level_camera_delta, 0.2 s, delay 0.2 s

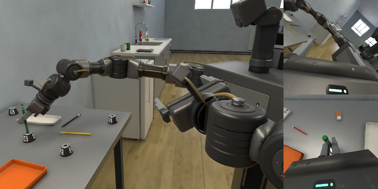R -490 387 760, -75 65 -15, -21 -1 98, 8. L 93 162 456, -16 7 98, 89 -41 17, 110. Base. Camera 486, 0 35 94, 100 0 0

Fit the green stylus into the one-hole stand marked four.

R500509500500500500492 L500500500 B500500500
